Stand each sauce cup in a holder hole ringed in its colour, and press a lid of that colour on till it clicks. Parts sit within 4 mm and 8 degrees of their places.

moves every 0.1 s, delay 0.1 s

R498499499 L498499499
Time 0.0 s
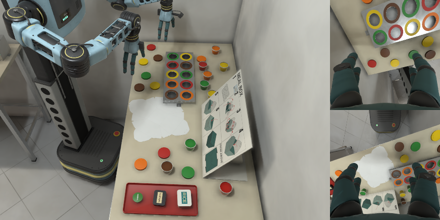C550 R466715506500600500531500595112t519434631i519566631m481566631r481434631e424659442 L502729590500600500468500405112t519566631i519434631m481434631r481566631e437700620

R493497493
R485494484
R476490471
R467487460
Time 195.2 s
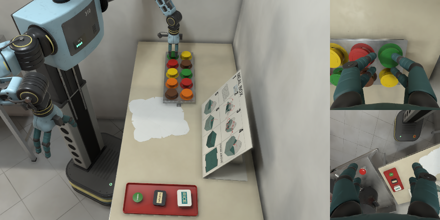C550 R416688382500600499542501591112t519434631i519566631m481566631r481434631e340644388 L512763588500600500502500600031t518521633i519474633m481470633r481522632e467649606

L498508463r500496499
L499515481t500498499m500506499
L500517495i500502500
L499516500
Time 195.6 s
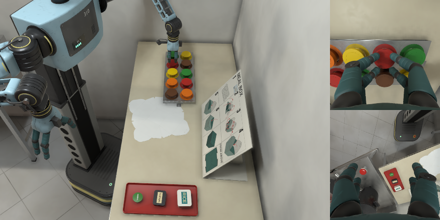C550 R415688381500600500542500591112t519434631i519566631m481566631r481434631e340644388 L512765573500600501502499600020t519518631i519482631m481481631r481517631e470654605

L499513501i500501500
L498513501i500502500m500501500
L499514501t500499501m500502501r500499501
Lt500498501i500502501
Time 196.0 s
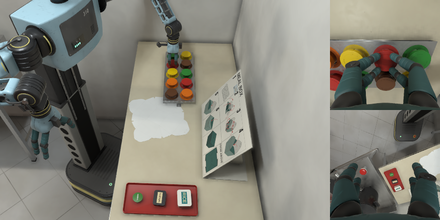C550 R414688381500600500542500591112t519434631i519566631m481566631r481434631e340644388 L512767573501600500502500600019t519518631i519483631m481483631r481518631e471656604

Lt500496501i500502501r500497501
Lt500495501i500502502r500496501
Lt500494500r500495500
L499513502
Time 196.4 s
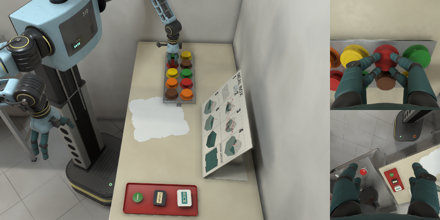C550 R414688381500600500542500591112t519434631i519566631m481566631r481434631e340644388 L512767573501600501502499600018t519517632i519483631m481483631r481517632e471656604

L499502501t500499499i500500499m500500499r500500499
L499490498t500499497i500501498r500500497
L498484484t500502497m500500498r500502498
L498482466t500502499m500500499r500501499
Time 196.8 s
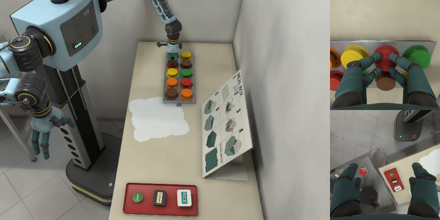C550 R415688381500600500542500591112t519434631i519566631m481566631r481434631e340644387 L512766573500600500502500600015t519515631i519484631m481483631r481516631e470656604

L496490452t500501501i500499500
L496498449m500500501r500500501
L498508463e513520487
L499515481i500500501e510516489
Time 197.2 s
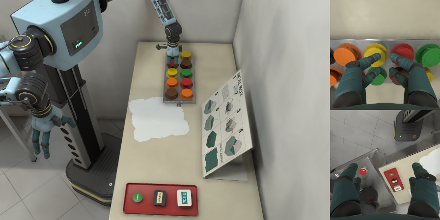C550 R415688381500600500542500591112t519434631i519566631m481566631r481434631e340644388 L511762558500600501502499600017t519517630i519484630m481484630r481517630e473659602

L500517495e506510493
L499516500
L498513501
L498513501t500500501m500499500r500499500
